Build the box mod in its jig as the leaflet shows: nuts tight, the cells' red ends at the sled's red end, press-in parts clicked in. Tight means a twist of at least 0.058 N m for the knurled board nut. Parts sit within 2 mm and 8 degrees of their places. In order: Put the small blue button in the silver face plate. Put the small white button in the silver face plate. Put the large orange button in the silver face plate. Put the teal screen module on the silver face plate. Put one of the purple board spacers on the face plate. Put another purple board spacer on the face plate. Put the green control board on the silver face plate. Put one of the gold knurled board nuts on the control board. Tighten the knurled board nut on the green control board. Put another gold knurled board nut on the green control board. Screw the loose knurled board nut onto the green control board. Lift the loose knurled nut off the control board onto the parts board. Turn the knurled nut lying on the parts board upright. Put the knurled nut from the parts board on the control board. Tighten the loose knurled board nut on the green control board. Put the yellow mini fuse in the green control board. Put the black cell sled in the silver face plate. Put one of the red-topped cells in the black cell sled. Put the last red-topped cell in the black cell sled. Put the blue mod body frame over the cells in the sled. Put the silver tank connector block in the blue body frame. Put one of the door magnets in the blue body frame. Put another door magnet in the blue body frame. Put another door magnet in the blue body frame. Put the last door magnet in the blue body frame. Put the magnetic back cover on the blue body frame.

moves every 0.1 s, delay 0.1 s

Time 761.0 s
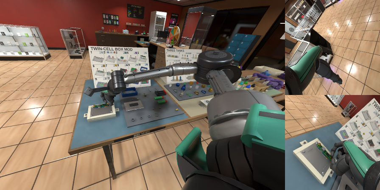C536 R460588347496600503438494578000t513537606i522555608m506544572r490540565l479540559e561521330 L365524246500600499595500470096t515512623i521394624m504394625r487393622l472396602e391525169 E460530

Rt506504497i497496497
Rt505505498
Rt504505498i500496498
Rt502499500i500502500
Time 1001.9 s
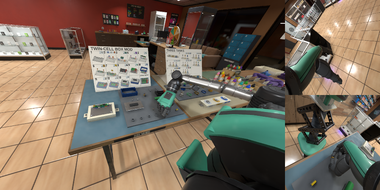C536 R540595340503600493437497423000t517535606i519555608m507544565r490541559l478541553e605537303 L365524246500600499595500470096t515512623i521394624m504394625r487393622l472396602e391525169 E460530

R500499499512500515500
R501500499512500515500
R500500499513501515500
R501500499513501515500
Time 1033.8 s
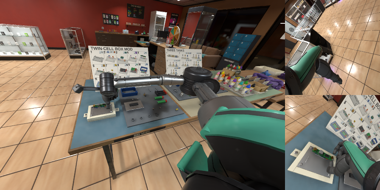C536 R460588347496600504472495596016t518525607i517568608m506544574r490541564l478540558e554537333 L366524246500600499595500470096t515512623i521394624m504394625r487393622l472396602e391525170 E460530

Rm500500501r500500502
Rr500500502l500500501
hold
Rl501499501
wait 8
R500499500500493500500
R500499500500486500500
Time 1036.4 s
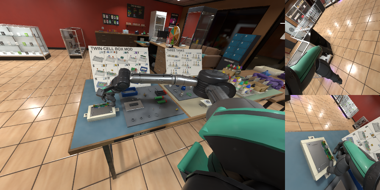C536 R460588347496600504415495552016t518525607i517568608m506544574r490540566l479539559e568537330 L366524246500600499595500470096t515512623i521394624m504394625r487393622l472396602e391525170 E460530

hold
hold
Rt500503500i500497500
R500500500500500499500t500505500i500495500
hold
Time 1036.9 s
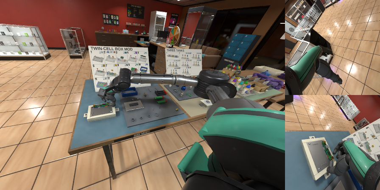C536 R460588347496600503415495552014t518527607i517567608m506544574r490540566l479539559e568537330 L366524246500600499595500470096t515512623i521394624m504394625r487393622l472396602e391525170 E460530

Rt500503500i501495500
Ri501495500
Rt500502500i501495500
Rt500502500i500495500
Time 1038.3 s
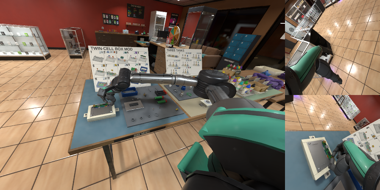C536 R460588347496600503415495552000t518536606i519555608m506544571r491540562l479539556e568537330 L366524246500600499595500470096t515512623i521394624m504394625r487393622l472396602e391525169 E460530

Rm500500497r499500497l500500498
hold
Rt503521485i505479484m500500497r500500497l500500498
hold
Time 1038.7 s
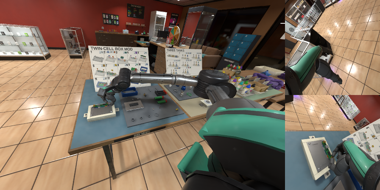C536 R460588347496600503415495552000t518536607i519555608m506544567r490540559l479540553e568537330 L366524246500600499595500470096t515512623i521394624m504394625r487393622l472396602e391525169 E460530

Rm500500497r500501498l500501498
hold
R500500500
Rm500501498r500501499l500501499
hold
hold
Rr499501499
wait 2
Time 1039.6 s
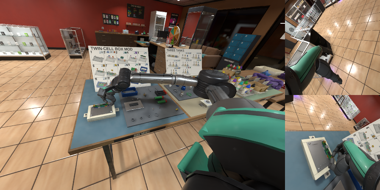C536 R460588347496600503415495552000t518536607i519555608m506545562r490542556l478541551e568537330 L366524246500600499595500470096t515512623i521394624m504394625r487393622l472396602e391525170 E460530

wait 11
R500500500500501500500
R500500500500502500500
R500500500500503500500
R500500499500504500500
R500500499500504500500
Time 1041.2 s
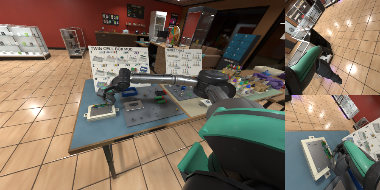C536 R460588347496600504416495554000t518536607i519555608m506545562r490542556l478541551e568537330 L366524246500600499595500470096t515512623i521394624m504394625r487393622l472396602e391525170 E460530

R500500500500504500500
R500500500499504500500
R500500500500504500500
R500500500500504500500
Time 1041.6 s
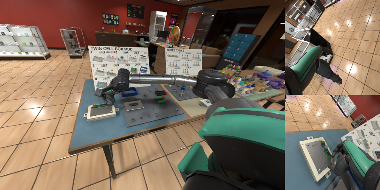C536 R460588347496600503419495559000t518536607i519555608m506545562r490542556l478541551e567537330 L366524246500600499595500470096t515512623i521394624m504394625r487393622l472396602e391525170 E460530

R501500500500504500500
R500500500500504500500
R500500500500504500500
R500500500500504500500
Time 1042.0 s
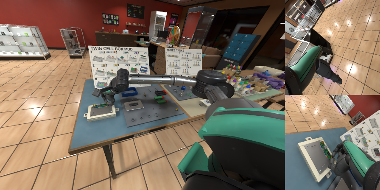C536 R460588347496600504423495564000t518536607i519555608m506545562r490542556l478541551e566537330 L366524246500600499595500470096t515512623i521394624m504394625r487393622l472396602e391525170 E460530

R500500499499504500500
R500500499500504500500
R500500500500504500500
R500499500500504500500
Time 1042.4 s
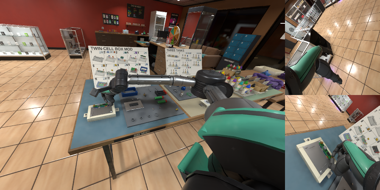C536 R460588347496600503427495568000t518536607i519555608m506545562r490542556l478541551e566538330 L366524246500600499595500470096t515512623i521394624m504394625r487393622l472396602e391525170 E460530

R500499500500504500500
R500500500500504500500
R500500500500504500500
R500500499499504500500
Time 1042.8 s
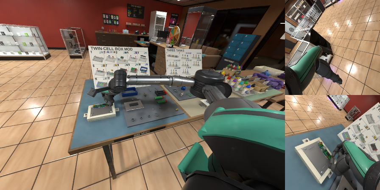C536 R460588347496600504431495572000t518536607i519555608m506545562r490542556l478541551e565538331 L366524246500600499595500470096t515512623i521394624m504394625r487393622l472396602e391525170 E460530

R500500499499504500500
R500499500500504500500
R500499500500504500500
R500500500500504500500
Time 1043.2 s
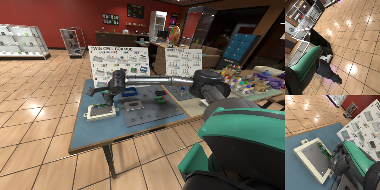C536 R460588347496600503436495576000t518536607i519555608m506545562r490542556l478541551e563538331 L366524246500600499595500470096t515512623i521394624m504394625r487393622l472396602e391525170 E460530

R500500500500504500500
R500500499500504500500
R500499499500503500500
R500499500500502500500
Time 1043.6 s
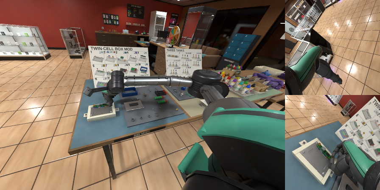C536 R460588347496600504440495580000t518536607i519555608m506545562r490542556l478541551e562538331 L366524246500600499595500470096t515512623i521394624m504394625r487393622l472396602e391525170 E460530

hold
hold
Rt501512493i502488493
R500500500t500499500i500499500
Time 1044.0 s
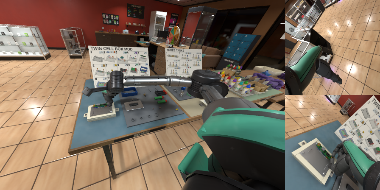C536 R460588347496600504441495581000t518536607i519555608m506545562r490542556l478541551e562538331 L366524246500600499595500470096t515512623i521394624m504394625r487393622l472396602e391525170 E460530

Ri499501500
Rt500498500i499502500
Rt500498500i499502500
Rt500497500i499503500
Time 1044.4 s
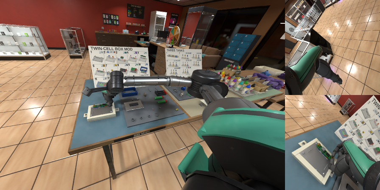C536 R460588347497600504441495581002t517534607i519557609m506545562r490542556l478541551e562538331 L365524246500600499595500470096t515512623i521394624m504394625r487393622l472396602e391525170 E460530

Rt500492499i499509499m500499504r500500503l500499503
Rt500492500i499511499m500499506r500499504
Rt500495500i499508499m500501507r500498507l501498506
Rm500500506
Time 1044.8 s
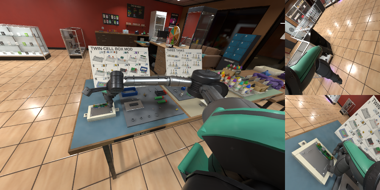C536 R460588347497600504441495581013t517527606i518565608m506544566r490542558l478541553e562538331 L366524246500600499595500470096t515512623i521394624m504394625r487393622l472396602e391525170 E460530

Rm500500505r500500504l500500503
Rm500499504r500500502l500500502
Rr500500502
hold
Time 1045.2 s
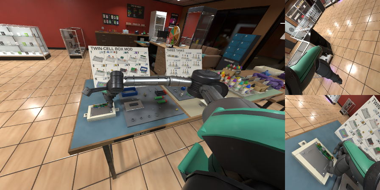C536 R460588347497600504441495581016t517525607i517568608m506543574r490540565l478539558e562538331 L366524246500600499595500470096t515512623i521394624m504394625r487393622l472396602e391525170 E460530

Rr500500501l501500501
Rr500500501
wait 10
R500500500500493500500
R500500500500486500500
R500499500500483500500
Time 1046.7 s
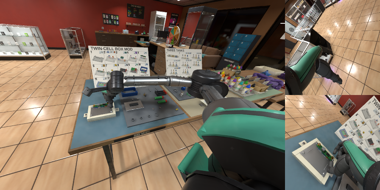C536 R460588347497600504436495577016t517525607i517568608m506543574r490540566l479539559e564538331 L365524246500600499595500470096t515512623i521394624m504394625r487393622l472396602e391525170 E460530

R500499500501483500500
R500499500501483500500
R500500500501483499500
R500500500500483499500
